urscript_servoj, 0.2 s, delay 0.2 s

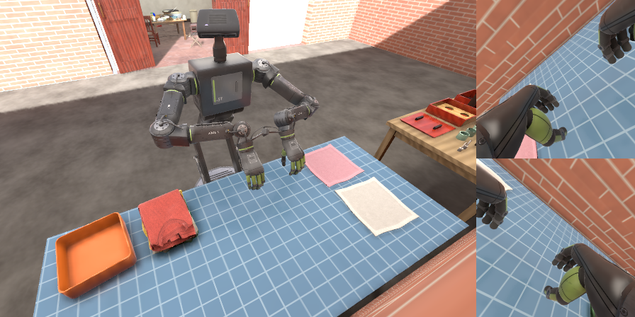R joints 80 30 -86 103 45 -81 76, 533 -72 924, 1 0 -100, 100 -1 1, 45, tips 15 17 124, 21 77 125, 4 77 125, -12 78 122, -28 79 109. L joints 63 31 -65 105 36 -89 62, 528 99 917, -1 1 -100, -100 0 1, 45, tips 15 -17 124, 21 -76 125, 4 -77 125, -12 -77 122, -28 -79 109. Torso joints 406. Base. Camera 1047 -401 1607, -66 32 -68, 44 90 0
servoj([1.3945, 0.5229, -1.5032, 1.8014, 0.7839, -1.4056, 1.3295]) # right
rq_move(136) # right
set_thumb([0.015, 0.017, 0.124]) # right
set_index([0.021, 0.077, 0.125]) # right
set_middle([0.004, 0.077, 0.125]) # right
set_ring([-0.012, 0.078, 0.122]) # right
set_little([-0.028, 0.079, 0.109]) # right
servoj([1.0927, 0.5399, -1.1335, 1.8411, 0.6310, -1.5575, 1.0884]) # left
rq_move(137) # left
set_thumb([0.015, -0.017, 0.124]) # left
set_index([0.021, -0.076, 0.125]) # left
set_middle([0.004, -0.077, 0.125]) # left
set_ring([-0.012, -0.077, 0.122]) # left
set_little([-0.028, -0.079, 0.109]) # left
set_torso([0.406])
set_base([0.000, 0.000, 0.0000])

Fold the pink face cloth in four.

set_little([-0.028, 0.080, 0.109]) # right
set_index([0.021, -0.077, 0.125]) # left
set_base([-0.006, 0.119, -0.0054])
